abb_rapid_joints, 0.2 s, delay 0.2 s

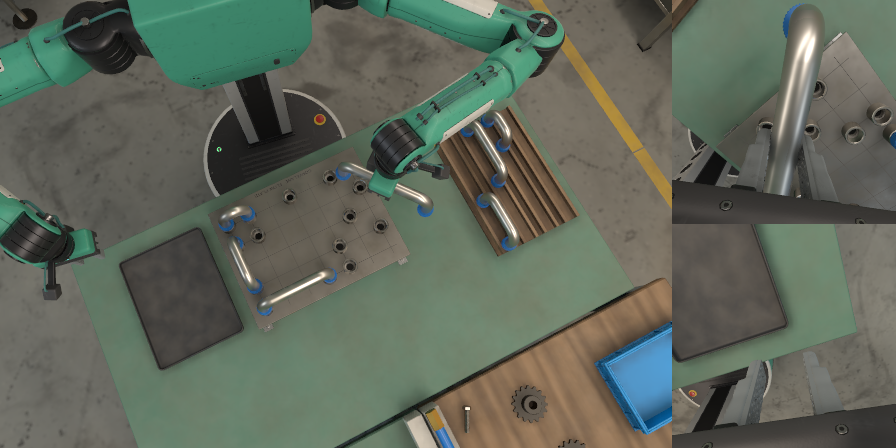R joints 81 85 -79 122 -89 93 -143, 432 -442 1038, -1 0 -100, 0 -100 0, 35. L joints 89 51 -77 120 95 -101 116, 487 213 1094, -1 0 -100, 73 -69 -1, 24. Torso joints 676. Base. Camera 771 20 2081, -23 6 -97, 30 95 -1
T_ROB_R: MoveAbsJ [81.0,85.1,-78.6,122.2,-89.2,93.1,-142.8], vmax, fine, tool0;
T_ROB_R: g_MoveTo 35.2;
T_ROB_L: MoveAbsJ [88.6,50.6,-77.1,119.8,95.3,-100.8,116.3], vmax, fine, tool0;
T_ROB_L: g_MoveTo 24.5;
Set_torso [675.7];
Set_base [0.0,0.0,0.0];

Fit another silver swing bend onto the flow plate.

T_ROB_R: MoveAbsJ [81.5,85.2,-78.1,122.2,-88.5,93.9,-142.8], vmax, fine, tool0;
T_ROB_L: MoveAbsJ [91.9,35.6,-78.7,113.8,96.6,-100.2,135.2], vmax, fine, tool0;
T_ROB_L: g_MoveTo 0.0;
Set_torso [669.6];
